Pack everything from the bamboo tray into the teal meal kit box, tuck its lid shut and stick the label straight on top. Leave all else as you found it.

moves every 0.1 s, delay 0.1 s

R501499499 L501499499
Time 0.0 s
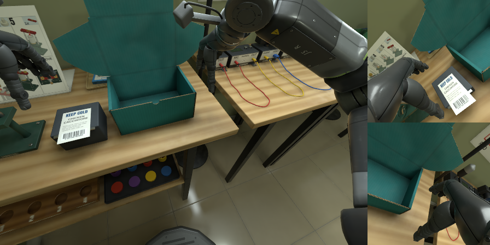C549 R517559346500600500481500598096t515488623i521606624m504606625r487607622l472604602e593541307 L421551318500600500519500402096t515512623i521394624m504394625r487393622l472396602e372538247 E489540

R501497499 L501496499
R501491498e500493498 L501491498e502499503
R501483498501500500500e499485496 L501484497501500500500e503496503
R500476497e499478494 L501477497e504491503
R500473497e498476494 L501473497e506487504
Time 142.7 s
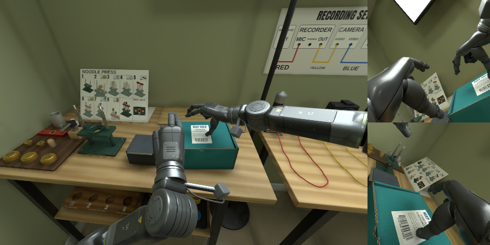C534 R513585369455583533433444549094t512496624i523604625m506606625r490540566l479539560e600540287 L491571337488548587499587451096t515512623i524395625m507394625r490460566l479461560e440624282 E506529

R500501487t505496499
R499501495
Rt504496499
hold
hold
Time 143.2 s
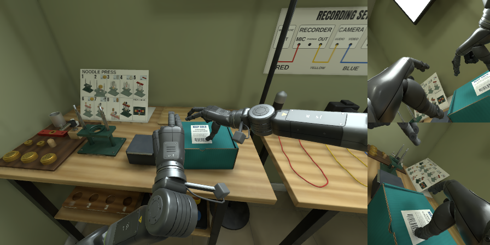C534 R513585364455583533433444549095t515495623i523604625m506606625r490540566l479539560e603539284 L491571337488548587499587451096t515512623i524395625m507394625r490460566l479461560e440624282 E506529

R500490498
R503479497
R513468494t500497500
R525466489t498496500
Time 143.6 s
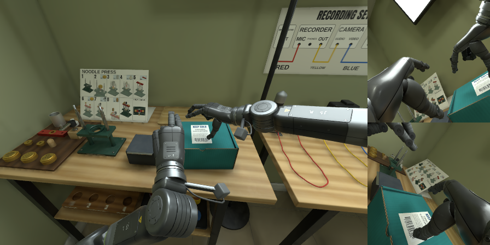C534 R514580364455583533433444549096t518492623i523604625m506606625r490540566l479539560e604536283 L491571337488548587499587451096t515512623i524395625m507394625r490460566l479461560e440624282 E506529

R536466485t497496500
R540469483
R540473483
R535476485
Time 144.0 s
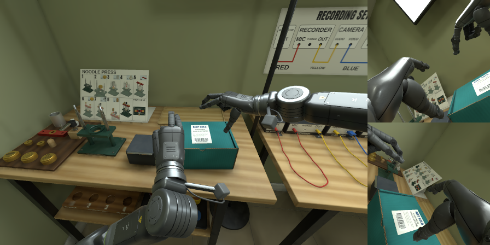C534 R527568359454583533433444549096t515488623i523604625m506606625r490540566l479539560e610528273 L491571337488548587499587451096t515512623i524395625m507394625r490460566l479461560e440624282 E506529

R527481488
R519485491
R509492495
R503496497
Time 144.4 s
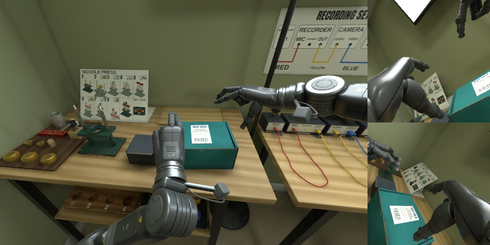C534 R538562355454583533433444549096t515488623i523604625m506606625r490540566l479539560e616525264 L491571337488548587499587451096t515512623i524395625m507394625r490460566l479461560e440624282 E506529

hold
hold
hold
hold
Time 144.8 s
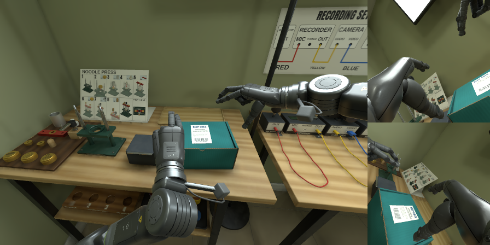C534 R538562354454583533433444549096t515488623i523604625m506606625r490540566l479539560e617525263 L491571337488548587499587451096t515512623i524395625m507394625r490460566l479461560e440624282 E506529

hold
hold
hold
hold
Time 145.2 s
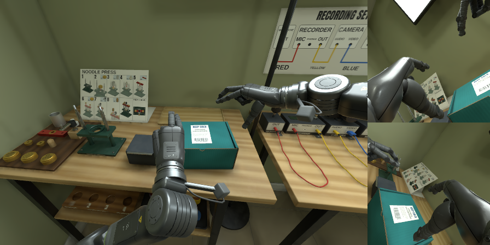C534 R538562354454583533433444549096t515488623i523604625m506606625r490540566l479539560e617525263 L491571337488548587499587451096t515512623i524395625m507394625r490460566l479461560e440624282 E506529

hold
hold
hold
hold
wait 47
done
